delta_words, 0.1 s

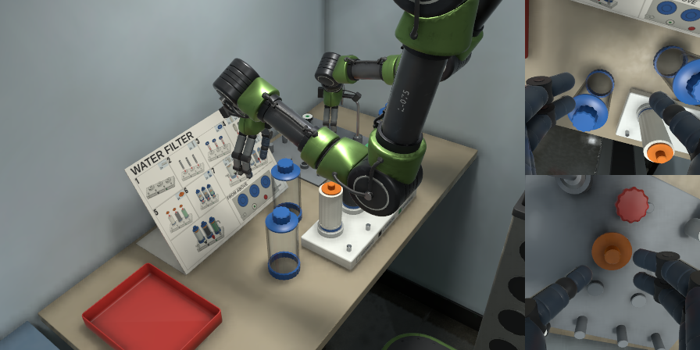R 163 897 1421, -2 100 -5, -25 -5 -97, 36, tips 0 -27 145, 12 26 146, -12 26 147. L -63 709 991, -8 100 -5, 49 8 87, 66, tips 0 42 146, 12 -41 147, -12 -41 147. Base. Camera 1774, -4 60 80, 100 6 0

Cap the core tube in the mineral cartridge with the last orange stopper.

R left 1 down 19 away 1 tipaway 0 close 8t500505500i500497500m500494500 L right 0 open 1t500500500i500499500m500500500 B500500500
